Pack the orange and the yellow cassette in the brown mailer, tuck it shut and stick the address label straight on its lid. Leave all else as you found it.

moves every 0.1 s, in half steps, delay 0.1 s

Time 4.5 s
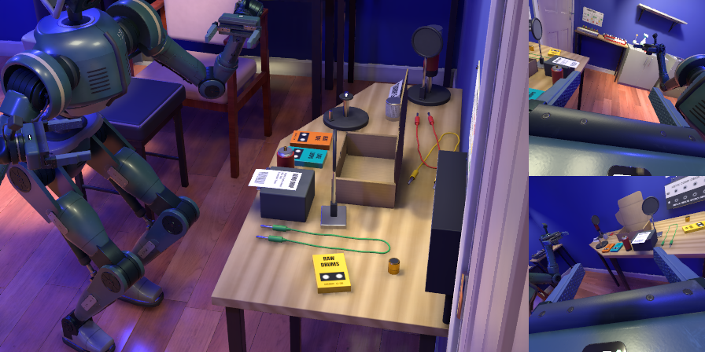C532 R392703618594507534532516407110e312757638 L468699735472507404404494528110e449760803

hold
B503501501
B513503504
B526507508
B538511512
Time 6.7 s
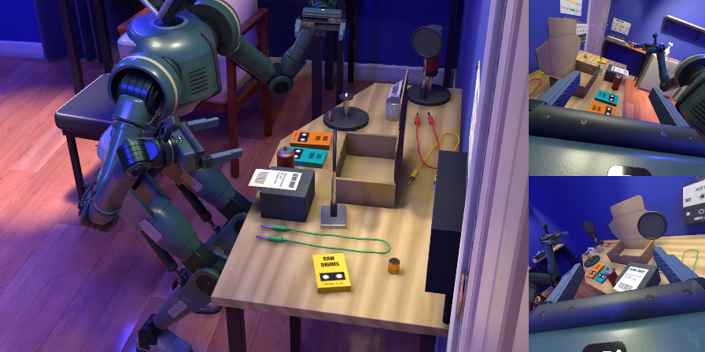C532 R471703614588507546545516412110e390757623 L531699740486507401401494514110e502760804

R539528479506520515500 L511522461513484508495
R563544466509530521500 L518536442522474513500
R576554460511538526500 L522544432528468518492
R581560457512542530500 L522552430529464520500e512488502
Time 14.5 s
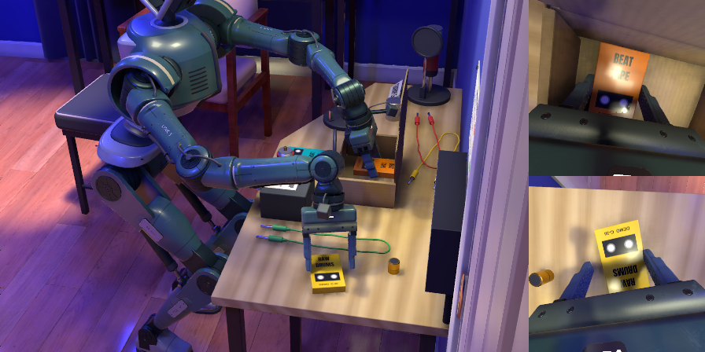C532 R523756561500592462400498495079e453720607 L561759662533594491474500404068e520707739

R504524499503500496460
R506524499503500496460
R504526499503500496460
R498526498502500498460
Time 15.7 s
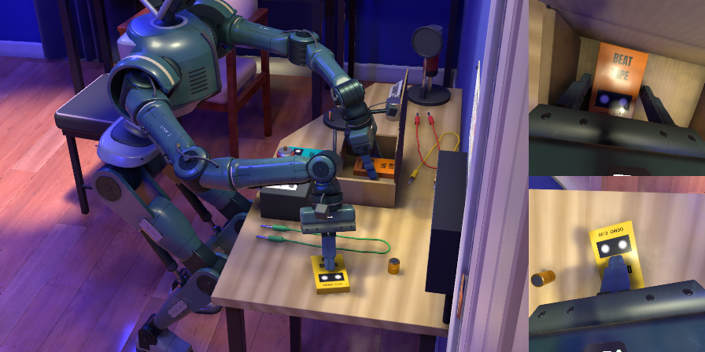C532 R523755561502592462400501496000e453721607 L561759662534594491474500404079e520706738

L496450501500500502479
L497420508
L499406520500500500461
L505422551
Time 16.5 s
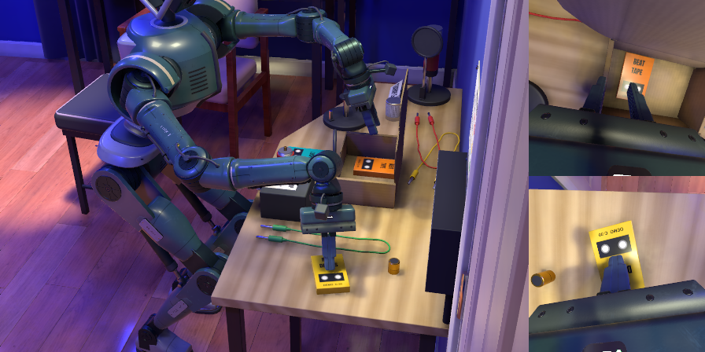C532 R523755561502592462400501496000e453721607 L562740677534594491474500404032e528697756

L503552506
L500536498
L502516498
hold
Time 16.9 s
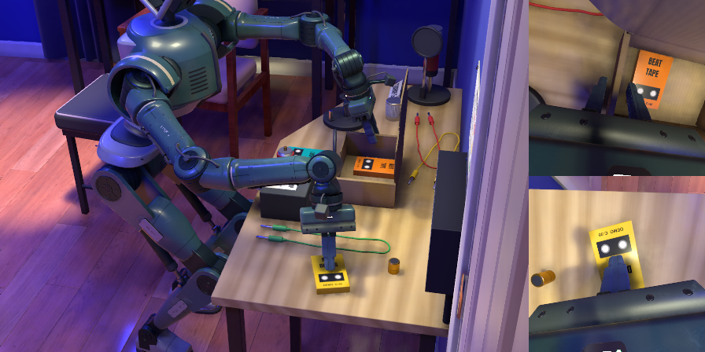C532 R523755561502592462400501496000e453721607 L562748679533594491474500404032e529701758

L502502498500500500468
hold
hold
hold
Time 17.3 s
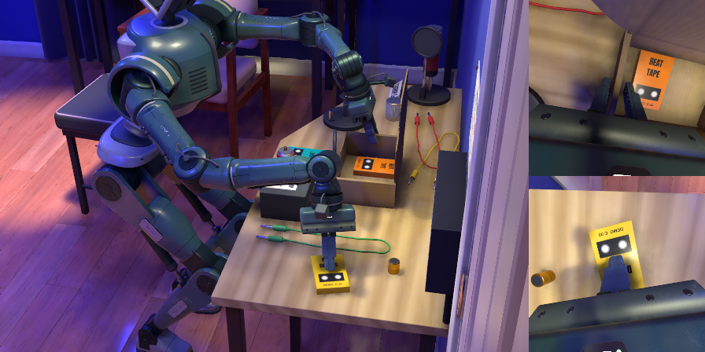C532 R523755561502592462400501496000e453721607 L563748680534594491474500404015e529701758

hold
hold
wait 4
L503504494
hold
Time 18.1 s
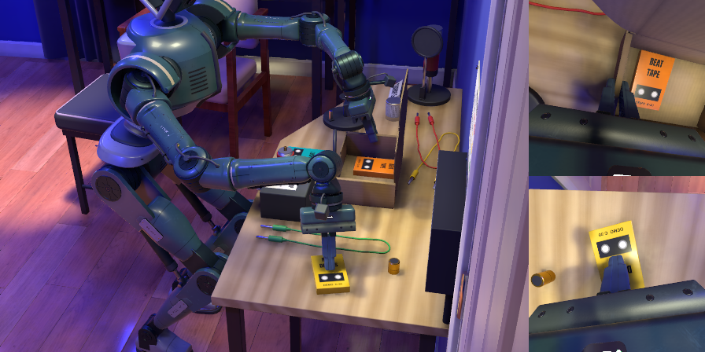C532 R523755561502592462400501496000e453721607 L563748680534594491474500403009e529701758

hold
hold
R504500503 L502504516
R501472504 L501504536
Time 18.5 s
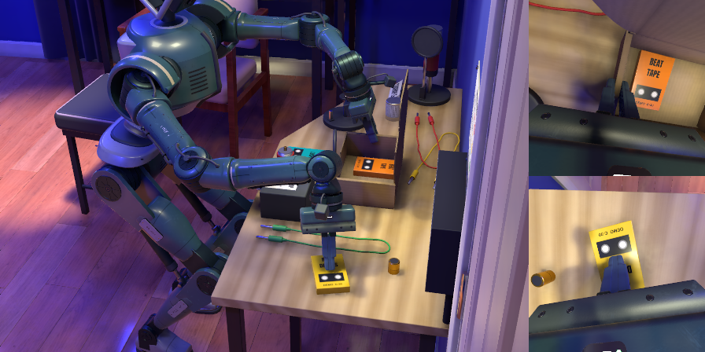C532 R523755561502592462400501496000e453720607 L563748679534594491474500404009e529701759

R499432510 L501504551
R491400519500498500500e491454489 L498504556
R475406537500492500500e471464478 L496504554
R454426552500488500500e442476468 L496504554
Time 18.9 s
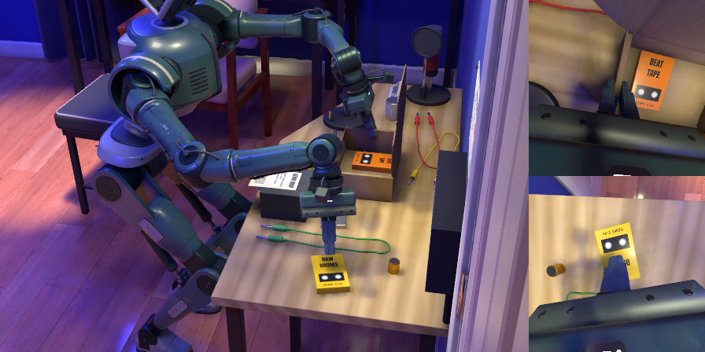C532 R522741564502593463400500494000e451713605 L563748689534594491474500404009e531701770

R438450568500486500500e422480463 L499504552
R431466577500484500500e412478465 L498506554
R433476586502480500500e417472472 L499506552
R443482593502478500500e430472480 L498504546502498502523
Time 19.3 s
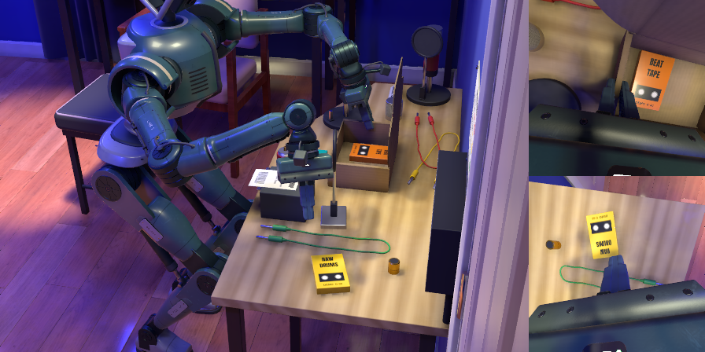C532 R509731579507592462401501483000e434708598 L562748700534594491473500404009e532701781

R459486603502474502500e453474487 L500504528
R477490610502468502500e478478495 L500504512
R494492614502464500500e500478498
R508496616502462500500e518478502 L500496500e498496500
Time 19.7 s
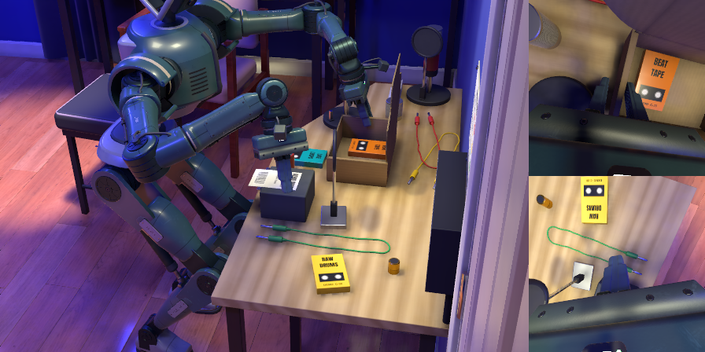C532 R501728600514592464407500463000e428704596 L562748705533594492474500403032e532701784

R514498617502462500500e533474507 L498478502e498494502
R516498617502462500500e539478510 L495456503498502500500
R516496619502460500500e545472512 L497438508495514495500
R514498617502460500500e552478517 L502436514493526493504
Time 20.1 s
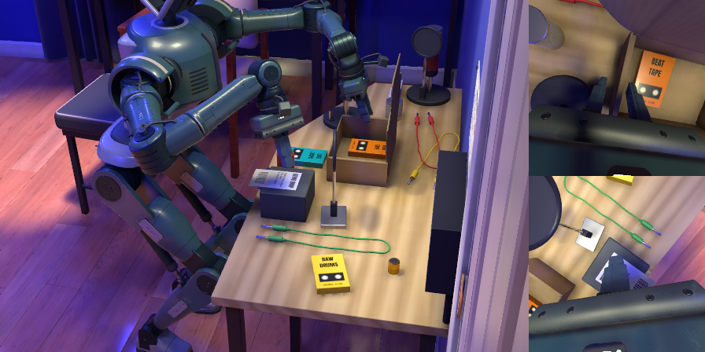C532 R504727624523592470420500440000e435698598 L561742705533594490473500404032e532699786

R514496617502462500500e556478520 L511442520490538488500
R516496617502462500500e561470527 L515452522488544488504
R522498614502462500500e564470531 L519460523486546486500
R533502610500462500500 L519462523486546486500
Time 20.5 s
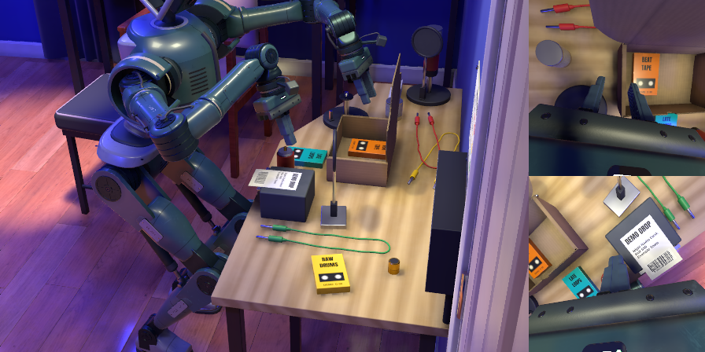C532 R507726648530593477440500420000e448693603 L564731709536590474447496415038e530697798

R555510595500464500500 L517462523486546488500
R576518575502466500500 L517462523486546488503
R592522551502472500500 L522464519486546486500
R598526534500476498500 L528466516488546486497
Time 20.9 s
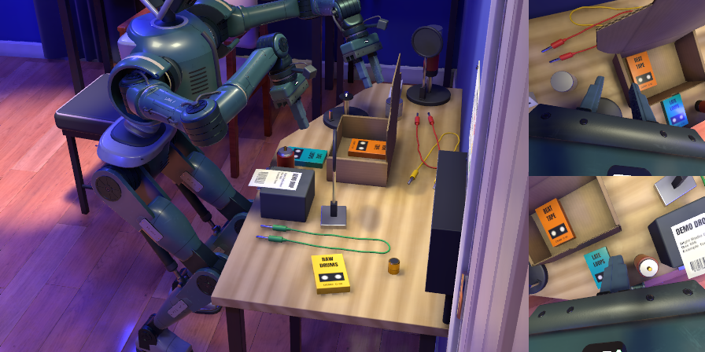C532 R520729667534593486463500407000e463693613 L568723714531583454422495438041e527700809

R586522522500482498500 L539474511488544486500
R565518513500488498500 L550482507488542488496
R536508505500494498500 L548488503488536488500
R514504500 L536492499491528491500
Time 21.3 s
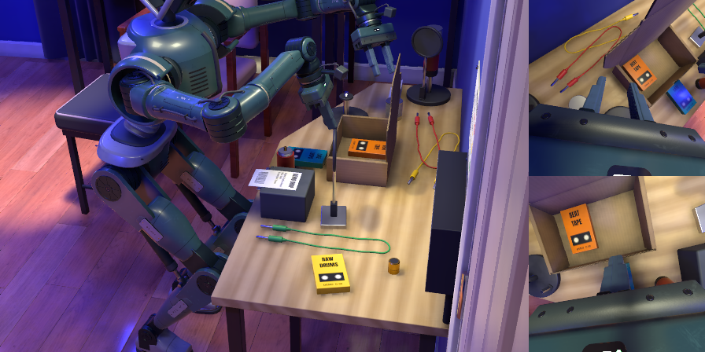C532 R536733671536593490474500404000e470695619 L576718717521576438406498465036e526703810

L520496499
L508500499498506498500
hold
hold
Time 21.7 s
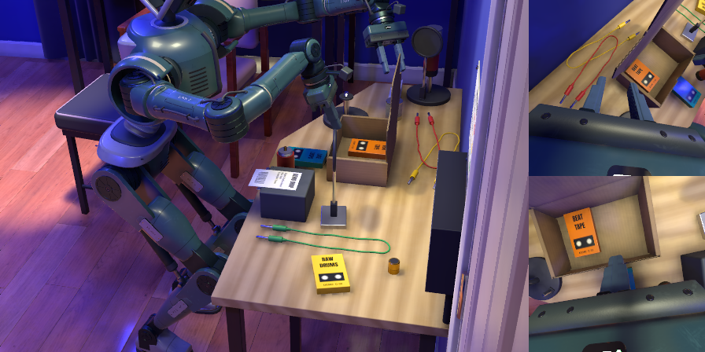C532 R536733671536593490474500403000e470696619 L580717716517573434403500475036e527704808

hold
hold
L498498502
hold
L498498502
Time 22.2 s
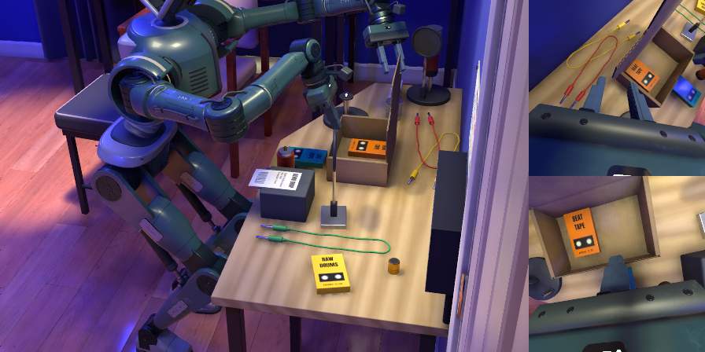C532 R536733671536593490474500403000e470696619 L580717717517573434403500475036e527704809

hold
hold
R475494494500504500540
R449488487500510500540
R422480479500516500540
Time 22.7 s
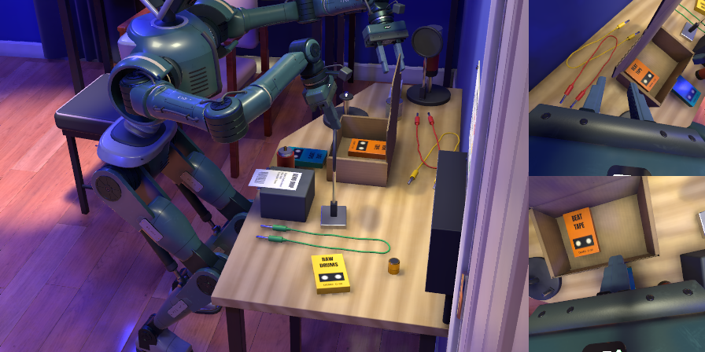C532 R533732670536593490472500404003e468695616 L580717717517573434403500475036e527704809

R407478471500520502540e451482461
R403480454500526502540e438486453
R412486435500530502540e430494452
R435494414500534500540e424498455
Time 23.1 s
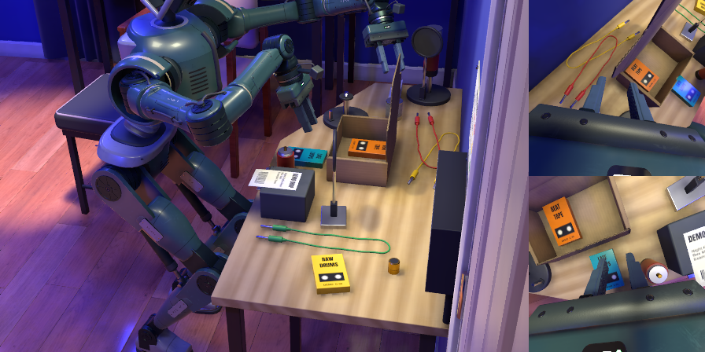C532 R514728663534593484457500410039e455693607 L580717717517573434403500475036e527703809

R458500397500538500537
R473506387500538502500
R482508384500538502500
R486508385500538502500
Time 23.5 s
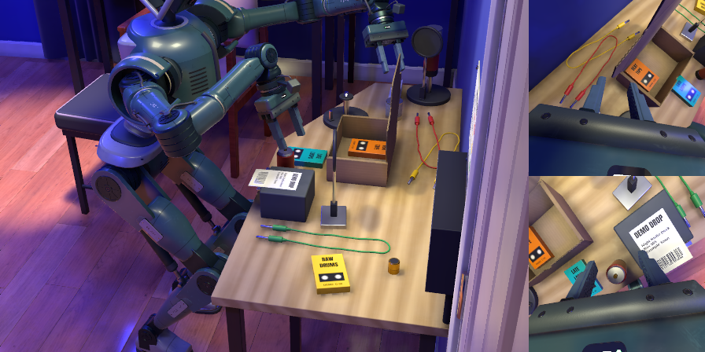C532 R506728641529593476435500424075e439695600 L580717717517573434403500475036e527704809

R486508383500538500500
R486508385500538500500
R486510387498538500500
R486510387498538502500
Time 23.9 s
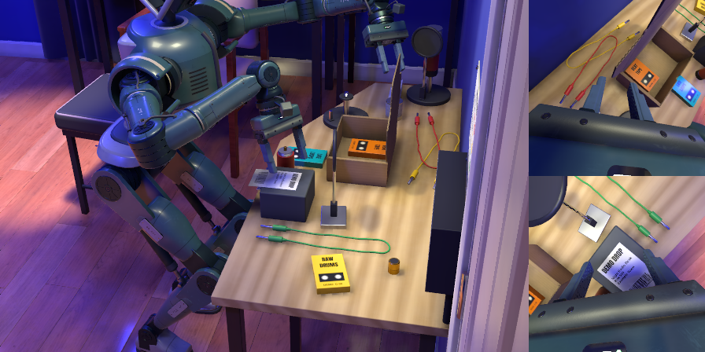C532 R503730617521593470417501445080e428698596 L580717717517573434403500475036e527704809

R488510387498536502500
R497510389500534500500e482502498
R509514390500534500500e498498500
R529518395498530500500
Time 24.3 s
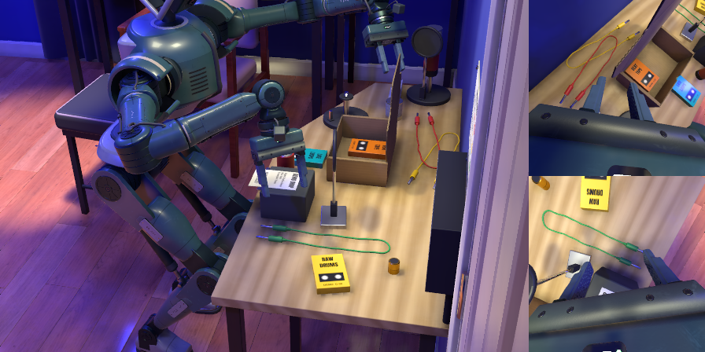C532 R501732594512593465405500468080e424699596 L580717717517573434403500475036e527703809

R548522404498526500500
R563526412498520500500
R572528419498518500500
R573532425498516498500
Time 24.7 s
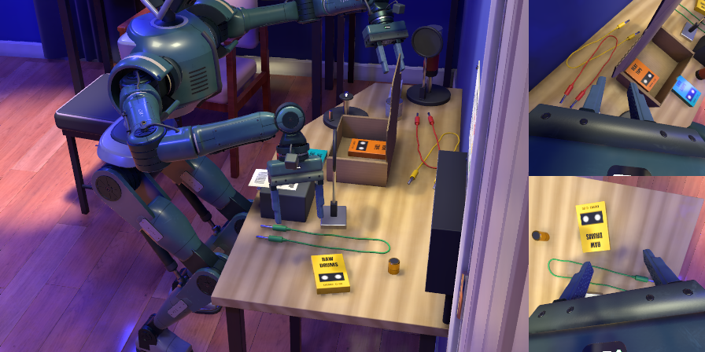C532 R511737574505593464401499486080e437700598 L580717717517573434403500474036e527703809

R568538435498514498500
R544546460
R520548485
R506534499
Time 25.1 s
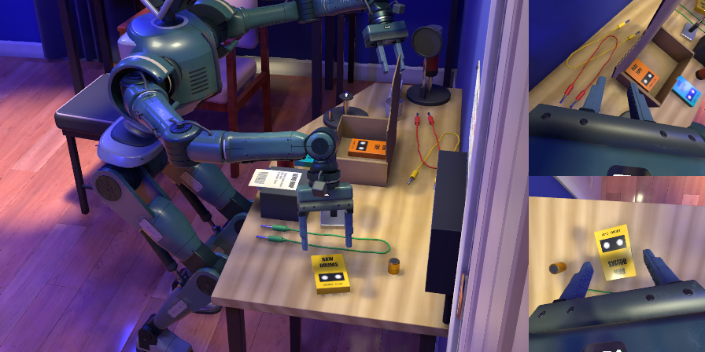C532 R522746562502593463400500495080e449702603 L580717717517573434403500474036e527703809

hold
R502502502500500500500
hold
hold
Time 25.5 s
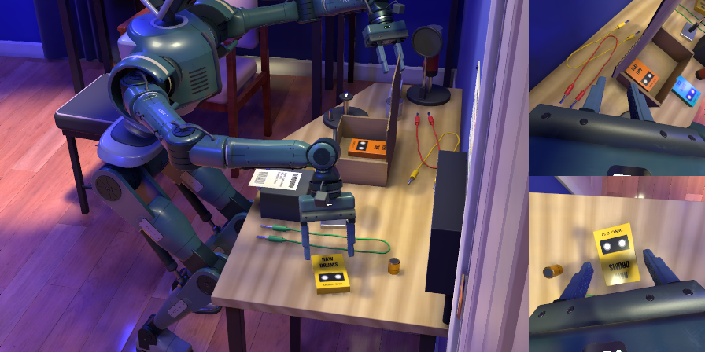C532 R522749562502593463400500494080e449703603 L580717717517573434403500475036e527703809

R502514498
R503528496
R501540496
R501540496
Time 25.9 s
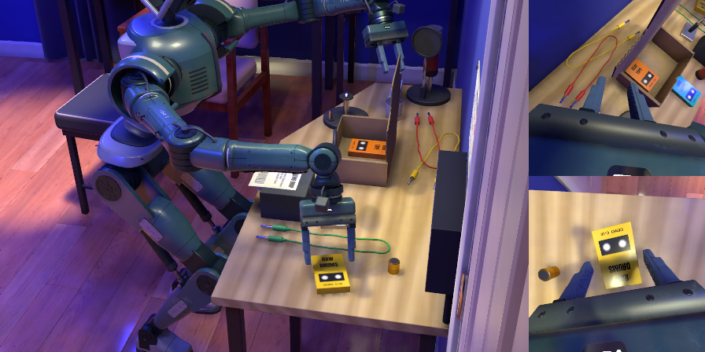C532 R523753562502593463400500494080e449705603 L580717717517573434403500475036e527703809

R501540496
R503534496
R502520498
hold
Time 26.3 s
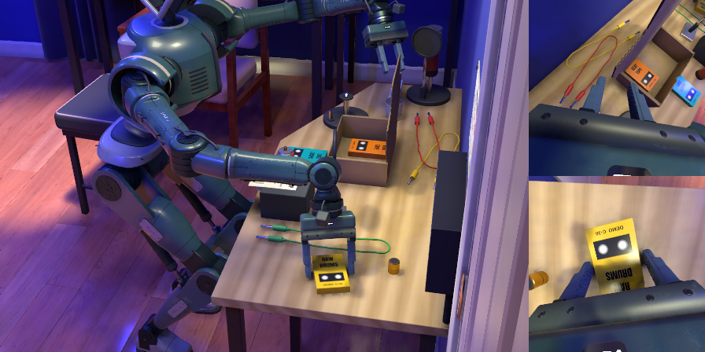C532 R523760561502593463400500494081e450708604 L580717717517573434403500475036e527703809

R500504500
R500504500500500500460
R500504500500500500460
R500504500500500500460
R500504500500500500460
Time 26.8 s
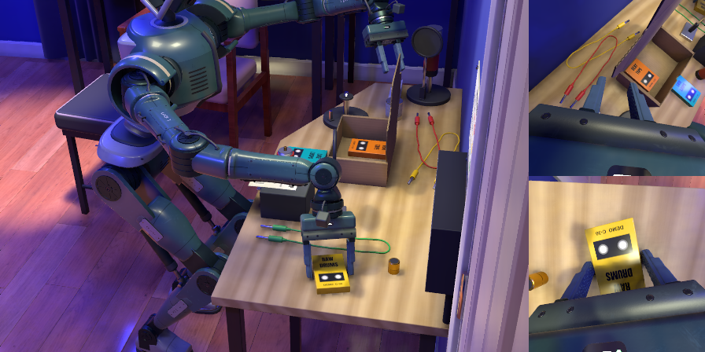C532 R523760561502593463400500494069e450708604 L580717717517573434403500475036e527703809

R500504500500500500490
R500504500500500500490
R500504500500500500490
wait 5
R500480502
R499452504
R499416508500500498500
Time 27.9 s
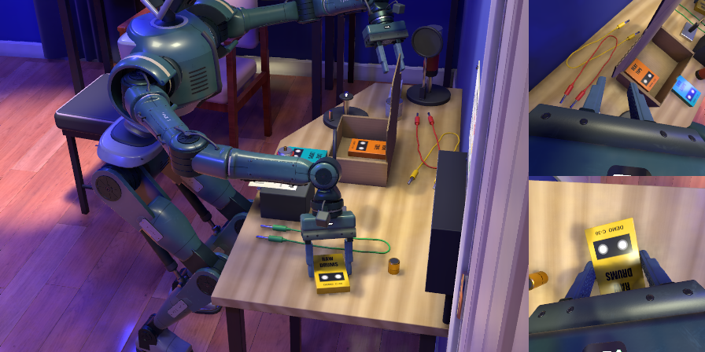C532 R523758561502593463400499494068e450706603 L580717717517573434403500475036e527703809

R492402517500498500500
R473408535500494500500
R454426554500490500500
R436446568500486500500e417480472
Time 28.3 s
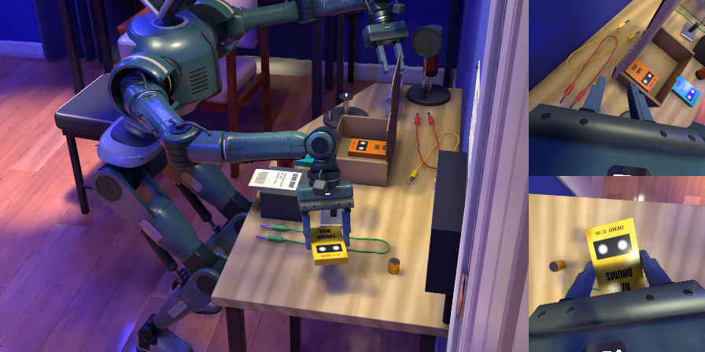C532 R519739567503593462400500491068e442700600 L580717717517573434403500475036e527703809

R431464577502484500500 Le500494500
R431476585502480500500
R443478593502478500500 L500498500
R458484601502474502500
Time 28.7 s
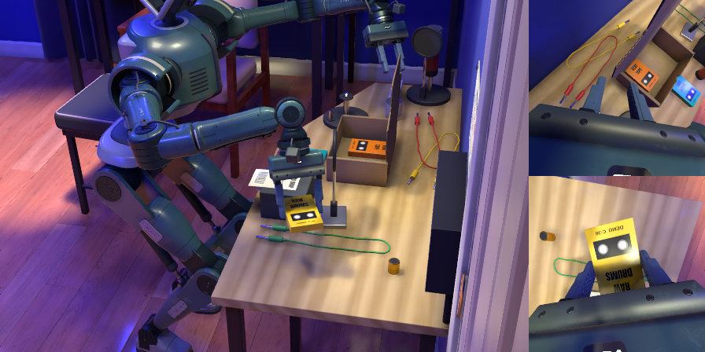C532 R505731583509592463402501478068e426698596 L580717717517573434403500475036e527703809

R477488608502468502500
R494492614502464502500
R506494616502462500500
R514496617502462500500
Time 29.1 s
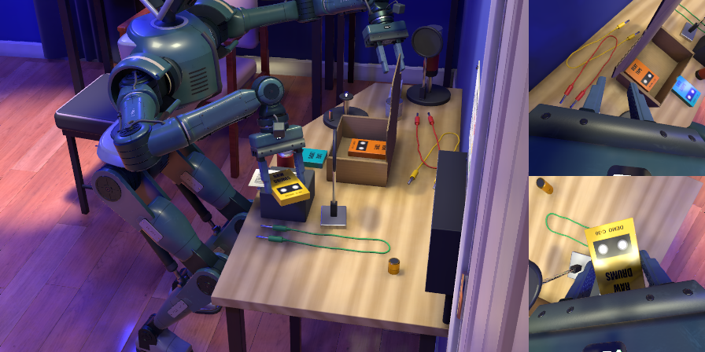C532 R501729605516593466410500457068e426697596 L580717717517573434403500475036e527703809

R516496617502460500500
R516496617502460500500
R514496617502462500500e554484516
R514496617500462500500
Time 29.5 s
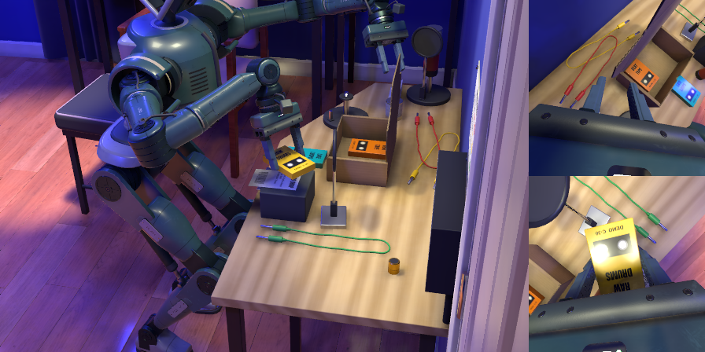C532 R504728629525593472425500433068e436696599 L580717717517573434403500475036e527703809

R514496615500462500500
R521500612502462500500
R533502610502462500500
R556508593500464500500
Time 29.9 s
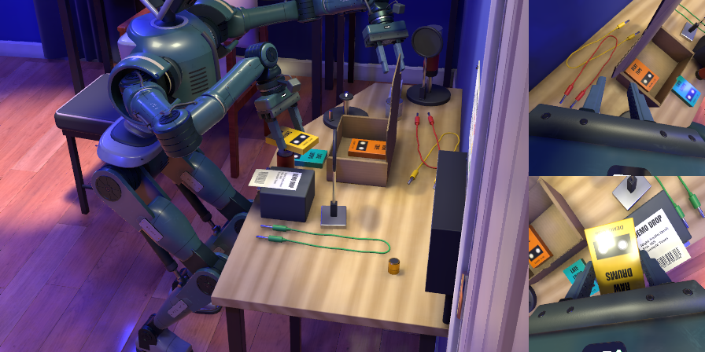C532 R508728653531593480446500416068e451693605 L580717717517573434403500475036e527703809

R576516575500466498500
R592522551502472498500
R598524534500478498500e551506539
R586522520500484500500
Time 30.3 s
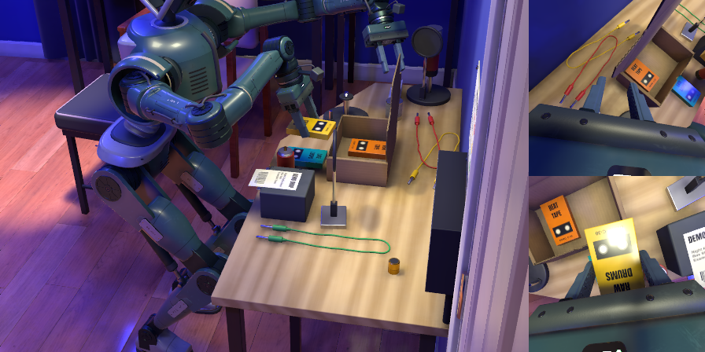C532 R524731667535593488467500406068e465695614 L580717717517573434403500474036e527703809

R565514513500488498500
R536508505500492498500
hold
R502500498
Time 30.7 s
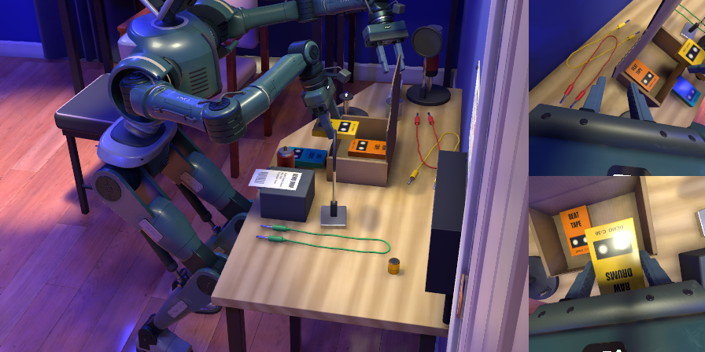C532 R536734670536593491475500403068e469696618 L580717717517573434403500474036e527703809

hold
R504500499
R521502493
R544506486
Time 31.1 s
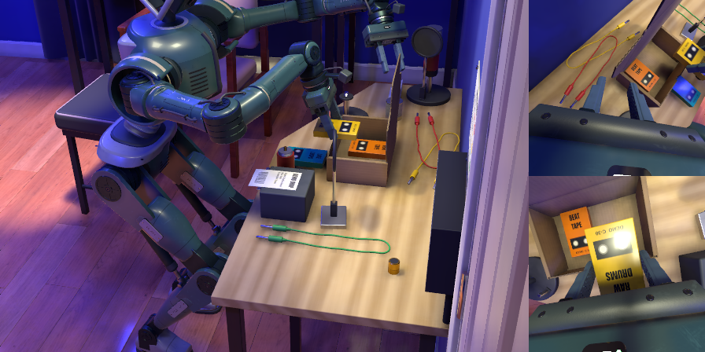C532 R536734670536593491475500403068e470696618 L580717717517573434403500475036e527703809

R570516479
R580528477
R563554483
R538580489
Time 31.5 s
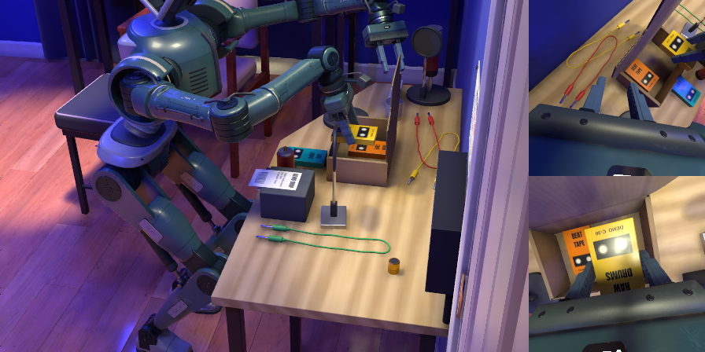C532 R551738666536593491474500403068e474699623 L580717717517573434403500474036e527703809

R515586494
R504578499
R500556500
R498540500500500500511
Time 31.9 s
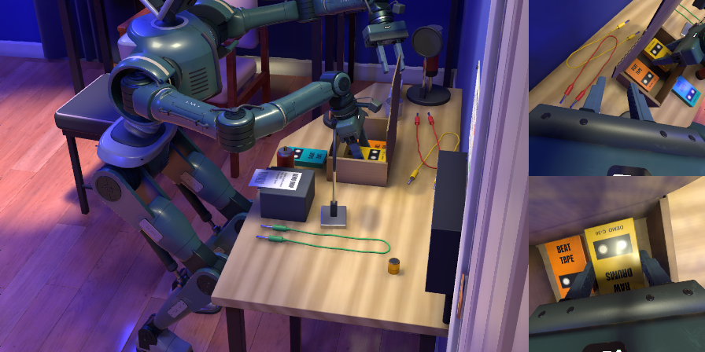C532 R554755665536593491474500403068e475707623 L580717717517573434403500475036e527703809

R500520500
hold
hold
R498496500
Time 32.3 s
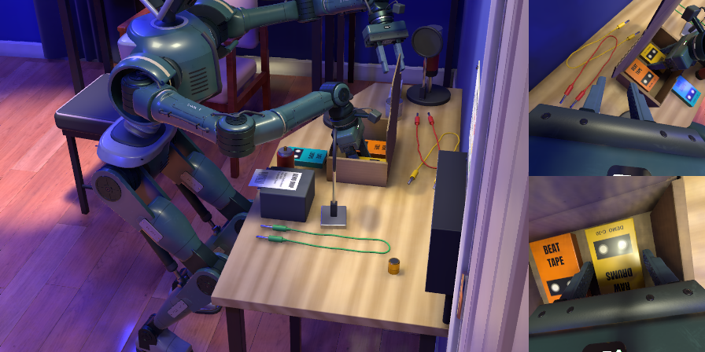C532 R554759665536593491474500403079e475708623 L580717717517573434403500475036e527703809

R498474502
R496448501
R494418501500498500500
R493402495500494500492
